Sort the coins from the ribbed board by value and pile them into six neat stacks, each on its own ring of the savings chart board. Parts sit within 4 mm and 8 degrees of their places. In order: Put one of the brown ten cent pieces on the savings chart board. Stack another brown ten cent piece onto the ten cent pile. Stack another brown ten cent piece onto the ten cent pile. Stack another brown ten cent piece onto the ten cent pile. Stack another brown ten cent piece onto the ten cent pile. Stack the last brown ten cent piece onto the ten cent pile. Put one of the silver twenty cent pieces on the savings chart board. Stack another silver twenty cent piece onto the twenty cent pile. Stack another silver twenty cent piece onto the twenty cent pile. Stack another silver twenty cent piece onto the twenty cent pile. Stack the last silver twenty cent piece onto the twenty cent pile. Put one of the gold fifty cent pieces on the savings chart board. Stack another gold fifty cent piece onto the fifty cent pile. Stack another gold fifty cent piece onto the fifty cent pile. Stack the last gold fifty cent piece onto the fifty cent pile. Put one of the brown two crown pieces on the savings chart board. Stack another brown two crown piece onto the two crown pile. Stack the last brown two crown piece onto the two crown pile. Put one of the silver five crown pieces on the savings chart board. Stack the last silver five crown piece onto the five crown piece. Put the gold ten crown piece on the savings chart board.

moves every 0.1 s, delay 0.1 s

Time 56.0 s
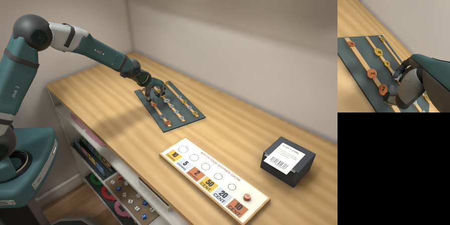C537 R476666492500600499573500568010t518529607i518565608m506544574e405560421

R471502548501491500500
R472505546500491500500
R475507541500492500500
R479507534501494500500
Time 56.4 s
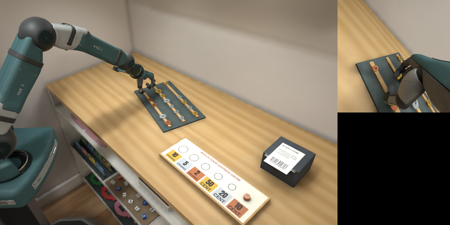C537 R464667512500600499563501578010t518529607i518565608m506544574e403564430

R484506524501496500500
R490506515501497500500
R495503507
R498501503
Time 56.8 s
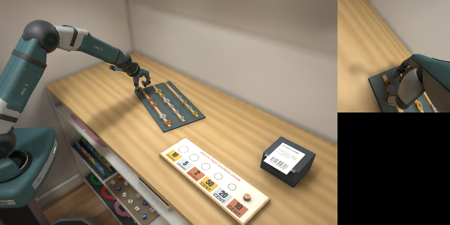C537 R459670521500600500558500581010t518529607i518565608m506544574e402568436

hold
R499500500
hold
R500504499
R500508500
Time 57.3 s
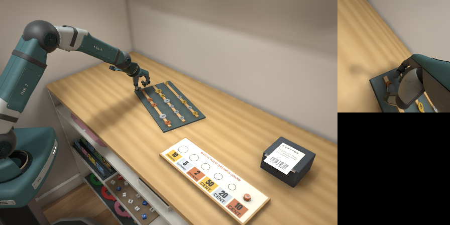C537 R459670521500600500558500581010t518529607i518565608m506544574e402569436

R500508500
R499504500
hold
hold
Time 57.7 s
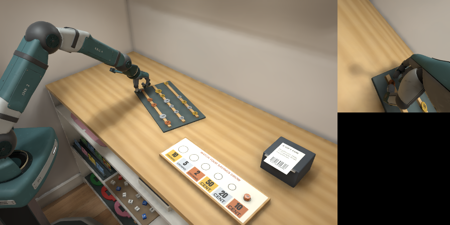C537 R458673521500600500558500581010t518529607i518565608m506544574e402570437

Rt500505500i500495500
hold
Ri500495500
Ri501495500
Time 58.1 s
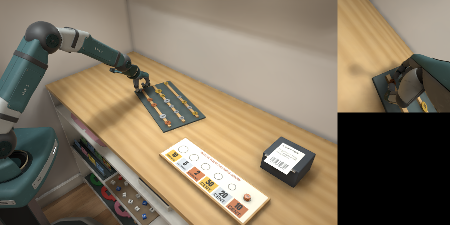C537 R458673521500600500558500581005t518533607i518561608m506544574e402570437

Rt499498499i500498499
Rt500501498i501497498m500500499
Rt501504497i501496497m500500497
hold
